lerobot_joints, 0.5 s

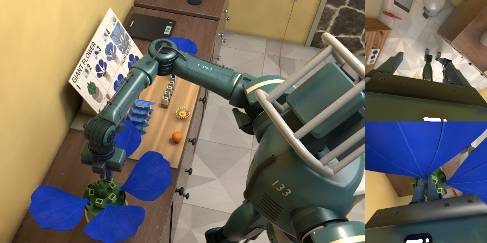R joints 98 40 -98 93 95 -87 168, 501 -192 227, 2 -2 -100, -91 42 -2, 11. L joints 104 56 -90 114 -78 97 -122, 407 235 298, 0 0 -100, 0 -100 0, 110. Torso joints 441. Base. Camera 467 447 1242, -17 -61 -78, -98 21 5
{"right_j1.pos": 98.0, "right_j2.pos": 39.9, "right_j3.pos": -97.8, "right_j4.pos": 92.8, "right_j5.pos": 94.6, "right_j6.pos": -87.2, "right_j7.pos": 167.5, "right_grip.pos": 10, "left_j1.pos": 104.4, "left_j2.pos": 56.4, "left_j3.pos": -90.4, "left_j4.pos": 113.5, "left_j5.pos": -78.1, "left_j6.pos": 97.3, "left_j7.pos": -122.1, "left_grip.pos": 100, "t1.pos": 441.4, "forward.pos": 0.0, "left.pos": 0.0, "turn_left.pos": 0.0}

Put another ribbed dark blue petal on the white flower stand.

{"right_j1.pos": 98.1, "right_j2.pos": 39.8, "right_j3.pos": -100.2, "right_j4.pos": 92.9, "right_j5.pos": 94.6, "right_j6.pos": -84.9, "right_j7.pos": 167.5, "right_grip.pos": 8, "left_j1.pos": 104.4, "left_j2.pos": 56.3, "left_j3.pos": -90.4, "left_j4.pos": 113.5, "left_j5.pos": -78.1, "left_j6.pos": 97.3, "left_j7.pos": -122.1, "left_grip.pos": 100, "t1.pos": 441.4, "forward.pos": -0.1, "left.pos": 0.1, "turn_left.pos": 0.0}
